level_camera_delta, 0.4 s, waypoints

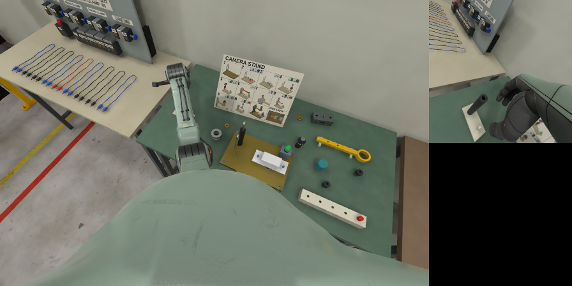R -166 743 701, 0 100 0, -6 0 100, 52, tips 19 20 149, 31 91 150, 8 92 150, -13 49 80. Base. Camera 942, 0 87 49, 100 0 0

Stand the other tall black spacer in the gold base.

R453514530501499500499t500500500i500500500r500500500
